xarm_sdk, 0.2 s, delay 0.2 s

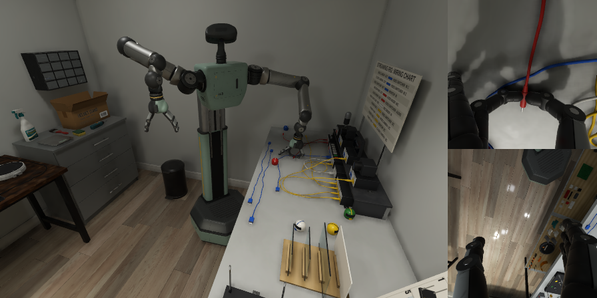R 270 -469 366, 0 0 -100, 42 91 0, 126, tips 0 -75 145, 23 74 147, 0 74 147, -23 74 147. L 389 383 -2, -5 0 -100, 89 46 -5, 2, tips 0 14 126, 23 -98 133, 0 -6 128, -23 -99 133. Base. Camera 1289 -687 764, -77 43 -46, 50 87 -2
right.set_servo_cartesian([269.6, -469.1, 366.3, -180.0, -0.3, 155.0])
right.set_gripper_position(850)
right.move_thumb(0.0, -75.3, 145.1)
right.move_index(23.0, 73.7, 146.7)
right.move_middle(0.0, 73.7, 146.7)
right.move_ring(-23.0, 73.7, 146.7)
left.set_servo_cartesian([388.9, 382.7, -2.3, -177.3, -1.1, 117.1])
left.set_gripper_position(14)
left.move_thumb(0.0, 13.5, 125.9)
left.move_index(23.0, -98.3, 133.0)
left.move_middle(0.0, -6.2, 128.1)
left.move_ring(-23.0, -98.6, 132.6)
base.move(0.0, 0.0, 0.0)

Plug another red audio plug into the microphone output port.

right.set_servo_cartesian([269.5, -469.0, 366.5, -180.0, -0.2, 155.0])
right.move_middle(0.0, 73.6, 146.8)
right.move_ring(-23.0, 73.6, 146.8)
left.set_servo_cartesian([387.0, 382.8, 8.6, -177.1, -1.2, 117.1])
left.set_gripper_position(0)
left.move_thumb(0.0, -5.4, 114.0)
left.move_index(23.0, -89.5, 139.6)
left.move_middle(0.0, 22.6, 103.2)
left.move_ring(-23.0, -90.1, 139.3)
